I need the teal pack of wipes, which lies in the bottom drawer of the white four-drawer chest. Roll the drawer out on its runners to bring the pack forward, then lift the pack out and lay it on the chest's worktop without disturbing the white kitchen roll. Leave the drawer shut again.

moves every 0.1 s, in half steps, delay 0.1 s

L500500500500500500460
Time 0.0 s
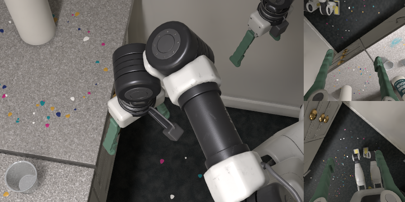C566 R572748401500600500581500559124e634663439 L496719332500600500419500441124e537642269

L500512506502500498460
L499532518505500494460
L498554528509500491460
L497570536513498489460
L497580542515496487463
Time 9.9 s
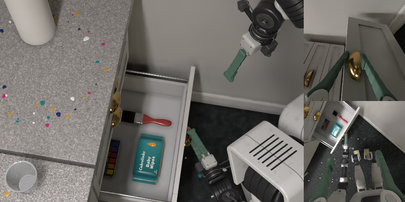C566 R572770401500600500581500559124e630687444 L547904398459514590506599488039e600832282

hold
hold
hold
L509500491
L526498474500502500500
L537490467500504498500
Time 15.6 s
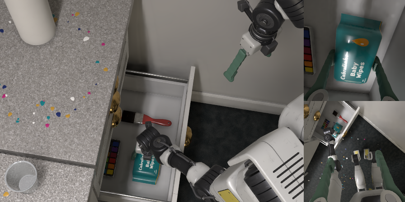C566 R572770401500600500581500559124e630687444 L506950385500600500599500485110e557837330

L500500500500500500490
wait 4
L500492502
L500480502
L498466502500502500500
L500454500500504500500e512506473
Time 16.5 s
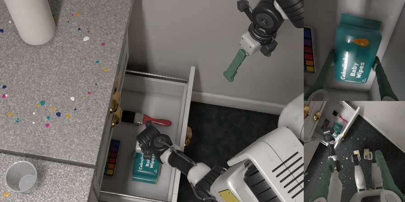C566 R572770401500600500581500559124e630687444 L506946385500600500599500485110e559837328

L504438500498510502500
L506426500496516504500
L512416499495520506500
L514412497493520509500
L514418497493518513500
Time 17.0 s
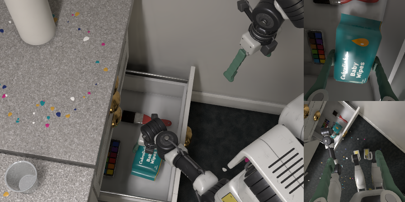C566 R572770401500600500581500559124e630687444 L509927385495600497596504471110e563839317

L512428497493516515500
L510444499493514513500
L508460499495510510500
L504478500
hold
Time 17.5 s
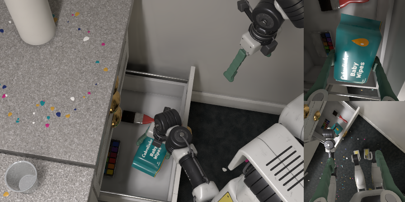C566 R572770401500600500581500559124e630687444 L511914384484598493591512461110e557839308

hold
hold
L498496500
R502490500e502492498 L498488500e500492500
R502476498e504476496 L498474502e502478502
R502462498e505462492 L498458504e504462504
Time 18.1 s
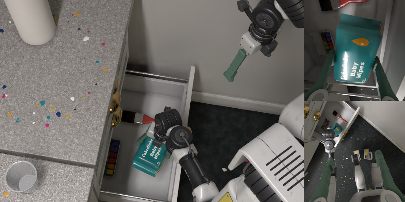C566 R572768401500600500581500559124e630684443 L511912385484598493591512461110e558837308

R502452498e507454489 L500448502500500502500e504454504
R500444500e509450487 L500440500e504452504
R500450500e507452489 L502448500e504454504
R500458500502500502500e505458492 L500456502e502454506
R500460500e505458492 L500458500e504456506
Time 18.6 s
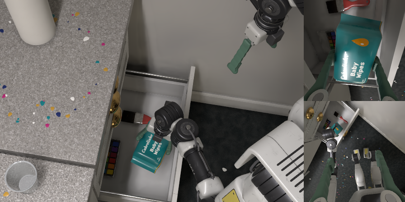C566 R573755400500600500581500559124e632672440 L511899385483598494591513461110e559824310

R500458500500500500500e505458492 L500454500e506456505
R500460500e505460494 L502458500e506456505
R500460500e505460494 L502458500500500500500e504456506
R500460500e505460494 L500456500e504458506
R500460500e505460494 L500458498e504458506
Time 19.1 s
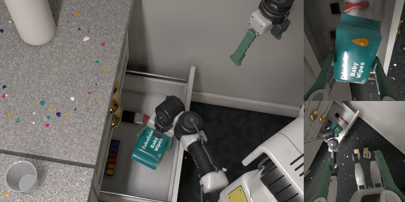C566 R573744400500600501581500559124e634661438 L511888385483598494591513460110e560813311

R500464502e504462496 L502462498e505458508
R500472502e502468498 L502472498e509460513
R500486500e500482500 L502484498498500500500e509476513
R500498500 L502496498e503492508
Le498500500
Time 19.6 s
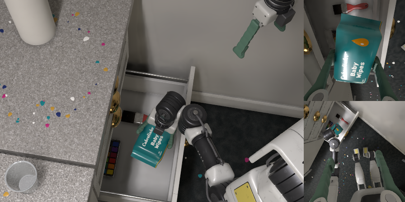C566 R572737401500600500581500559124e634654438 L511882384484598493591512460110e563805314

hold
R502496500500500500500
R502498500
L510488501498504500500
L522480498496508500500
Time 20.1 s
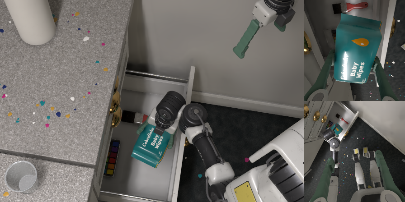C566 R573737401500600500581500559124e634654438 L511881384483598493591512460110e562805314

L534472497494510502500
L542468499494512504500
L550462498494514504500
L556460497495516506500
L560456497495518508500
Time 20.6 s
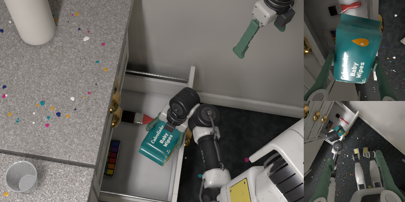C566 R573737401500600500581500559124e634654438 L524872384477597490584515448110e551803307

L564456495495522510500
L564456495499522512500
L564458495503522514500
L558460495505524514500
L556464495507526513500
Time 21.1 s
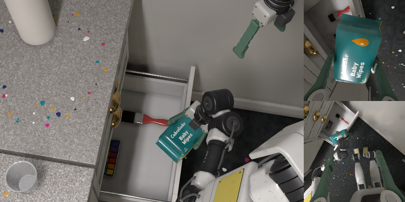C566 R573737401500600500581500559124e634654438 L539863382465593496571524434110e531794306

L550466496511528513500
L546466494511530513500
L538468493511534509500
L530472496511534507500
L522476496510536505500
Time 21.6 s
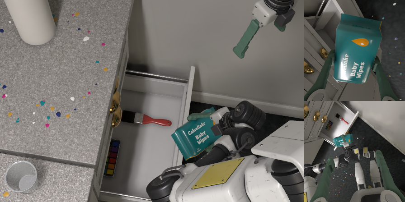C566 R573737401500600500581500559124e634654438 L551854380455587519544540419110e514781314

L516476497508536505500
L510478495506538503500
L504478498504538502500
L500476498502538500500
L496474498500538500500
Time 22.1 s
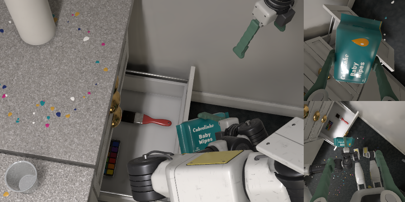C566 R573737401500600500581500559124e634654438 L553850379461585537516545412110e501765320

L494476498498538498500
L490476499498538498500
L486476499500538498500e466450453
L482470505502538498500e476460428
L482470501500538498500e484468407
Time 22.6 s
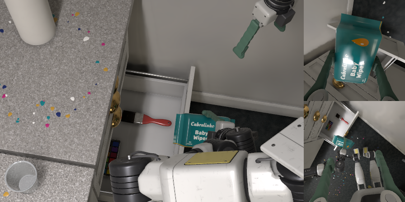C566 R573737401500600500581500559124e634654438 L550844379477585547484545412110e492753307

L476464506502538500500e479446436
L474462506502538500500e476434456
L473458508502538500500e477428460
L468454507500538502500e481430461
L462446505500538502500e487426463
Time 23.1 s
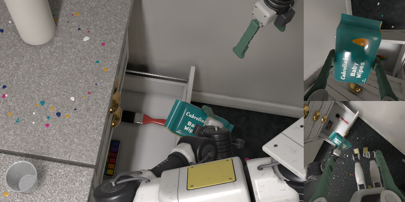C566 R572737401500600500581500559124e634654438 L544834380496585553455546423110e487736293

L458438507498536502500e487426467
L453428510496536504500e492428471
L447418512494536504500e494430476
L441410513495536506500e499434482
L437406511491532509500e498440494
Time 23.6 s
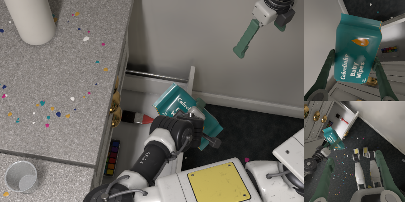C566 R573737401500600500581500559124e634654438 L530814383513587548428541445110e485717285

L437406509489530509500e496442502
L435406509489528511500
L433408510489526511500
L428408508487524511500
L424412506487520511500
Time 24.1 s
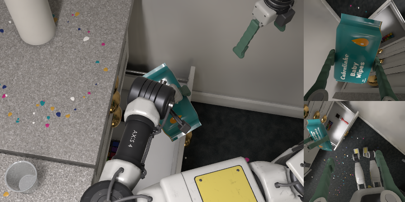C566 R573737401500600500581500559124e634655438 L515792384517592536414531460110e484704287

L420418505487518511500e501446534
L416424503487516511500e503440538
R500500500 L408432502487514511500e503446540
L402444498489512507500e505454540
L395456495491512507500e507454540
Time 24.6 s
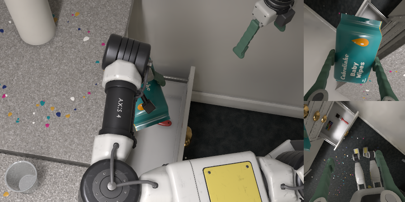C566 R573737401500600500581500559124e634654438 L493772383514597521406520472110e485691296

L391466491491510507500e507456542
L389472487493510509500e509456541
L386478485493512511500
L386486479491512513500
L388492475487512515500
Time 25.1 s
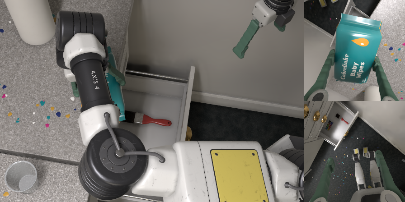C566 R573737401500600501581500559124e634654438 L464765380511599513403514481110e487682307

L395496472485512517500e511478563
L405498472483512517500e513480565
L432516479487508513500e508498546
L467542491493504509500e498516520
L488556497
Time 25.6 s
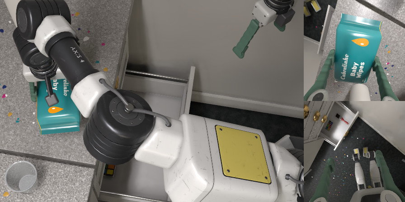C566 R573737401500600500581500559124e634654438 L442769373502600500401502489110e488681319

L496550502
L500536502
L502524500
L500512500
hold
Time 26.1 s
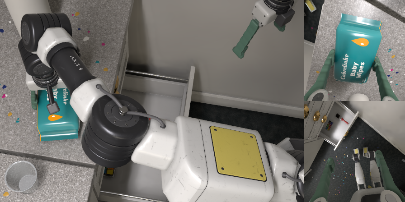C566 R572737401500600500581500559124e634654438 L441779373501600500401501490110e487686319

hold
L500502500500500500514
hold
hold
L500500500
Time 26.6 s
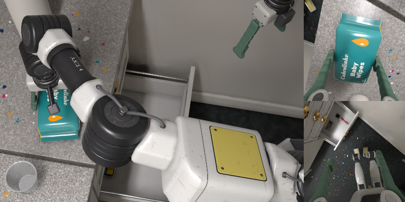C566 R573737401500600500581500559124e634654438 L441779373501600500401501490124e487686319

hold
L500484500
L500464500
L500442500
L502428500
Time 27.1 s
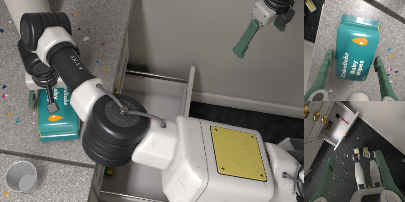C566 R572737401500600500581500559124e634654438 L441774373501600500401501490124e487683319

L513436511510498499500
L530458526524498498460e496488430
L551474536532498497460e492502404
L570478542532496497460e494512404
L586482541524492498460
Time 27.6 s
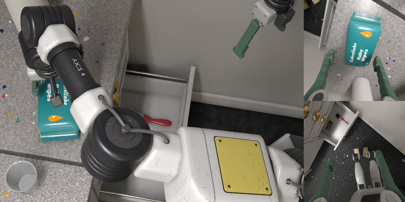C566 R572737401500600500581500559124e634654438 L449761379501598517401503488106e487680302

L599488538516490499460
L605496532510490499460
L606502521504490500460e500504480
L605512513502492500460e501500492
L607518509500492500460e500498500
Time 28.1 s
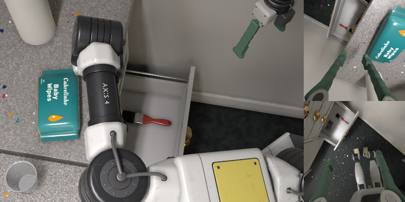C566 R572737401500600500581500559124e634654438 L476759387498596528402503480035e487683294

L605532503500492498472e498504506
L598546502500492496500e495510510
L590562499501490492500e493520513
L582572497501490490500e491524515
L572580496501490490500e489530515
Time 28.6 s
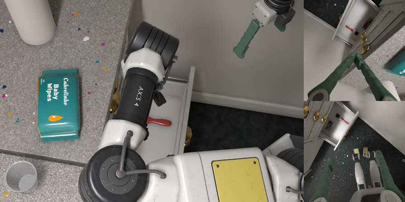C566 R573737401500600500581500559124e634654438 L504773387498596528405506470000e486686297

L566586495503490492500e492536521
L560590495503490492500e490542519
L556594493501488490500e490544525
L551594492501488492500e490550527
L549596490503488492500e492552527
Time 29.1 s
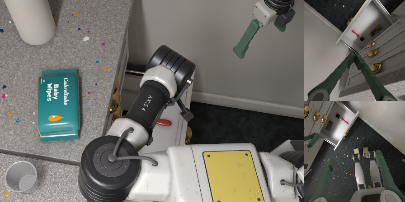C566 R573737401500600501581500559124e634654438 L520797386501596529409513460000e483697305

L547596490503488494500
L545596488502486494500
L545594490502486494500
L545600486502486494500e504568530
L543598486502484496500
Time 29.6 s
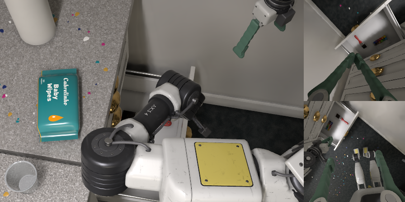C566 R573737401500600501581500559124e634654438 L531821383503595530415518450000e483713314

L541598489502484498500
L543600484502484498500e512580527
L541598487502482500500
L539596487502482502500
L539598485500480502500e526586522
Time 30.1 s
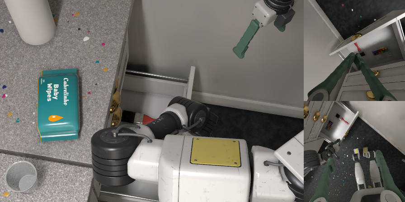C566 R572737401500600500581500559124e634654438 L544850379498595531425520436000e487735322

L539598483500480502500e534586523
L537598483500480504500e540586523
L535600483502478506500e546588518
L531600483502476506500e551588516
L525600484503474508500e556594497
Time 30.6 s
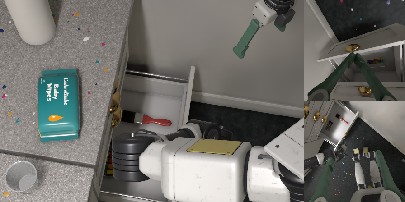C566 R573737401500600500581500559124e634654438 L552874375490595530437518424000e499759328

L519598486503474510500e562598473
L507598485503474512500e569596458
L489598487505472516500e573588460
L469580490505476518500e558564477
L452552498505482516500
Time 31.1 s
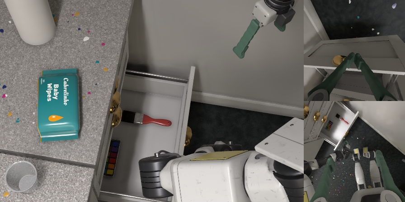C566 R573737401500600500581500559124e634654438 L554901371472592527457513411000e516782320

L442526507505490510500
L447510508
L460502507
hold
hold
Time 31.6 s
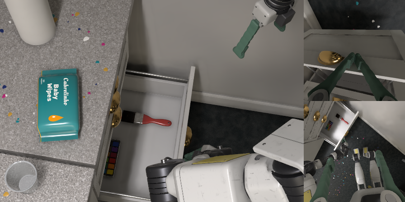C566 R573737401500600500581500559124e634654438 L542906372465590528461513409000e516782319

L494500500
L480500504500500502500
L460500507500498506500
L441500509501498508500e488488505
L433498512501498508500e484484505
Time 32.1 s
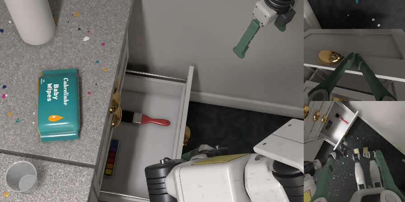C566 R573737401500600500581500559124e634654438 L536906373463588528461512409000e515781320

L425498512500498506500e484484499
L419498513500498506500e482484497
L407498516500498506500e480480498
L399498516500498506500e480480498
L391498517e480480500
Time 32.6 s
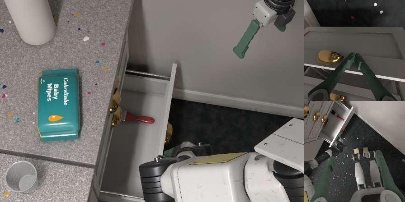C566 R573737401500600500581500559124e634654438 L518906376459587527462511408000e510777319

L389498517502498504500e482480501
L391496517502498506500e486484505
L399496516500498506500e491488507
L411496515e495492508
L419498513500498504500e497494510
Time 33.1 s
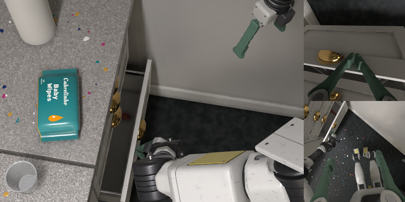C566 R573737401500600500581500559124e634654438 L492906380456585528463511408000e507773320

L429498512e501496510
L437498509500500504500e501498510
L449498508
L456498508500498504500
L466498507
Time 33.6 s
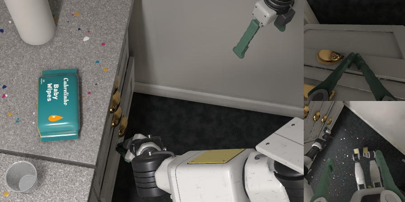C566 R573737401500600500581500559124e634654438 L476906383454584528463510408000e507773323

L480500504
L490500501
hold
hold
L510500497
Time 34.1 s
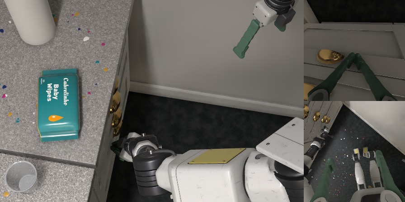C566 R573737401500600500581500559124e634654438 L473906384453584528463510407000e508773323

L528498494502500500540
L551494492502500500540
L561488491500500500540e491492489
L567484490500500500540e489490491
L561478489500500500540e489490489
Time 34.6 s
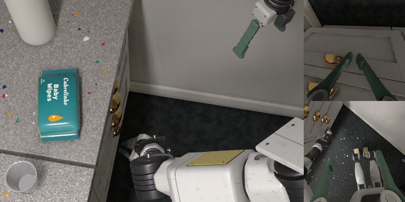C566 R573737401500600500581500559124e634654438 L485903382453584528464511408025e506771320

L551480490500500500540
L540482495500500500540
L524490496500500500540
L506496500500500500540
L498500500500500500540
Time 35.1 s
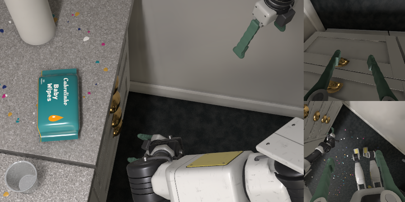C566 R573737401500600500581500559124e634654438 L494900380453584528464511407097e504770318

L500500500500500500527
L500500500
hold
hold
hold
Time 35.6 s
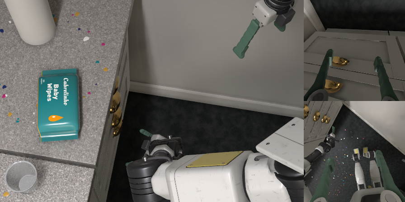C566 R573737401500600500581500559124e634654438 L494900380453584528464511407124e504770318

hold
hold
hold
hold
hold
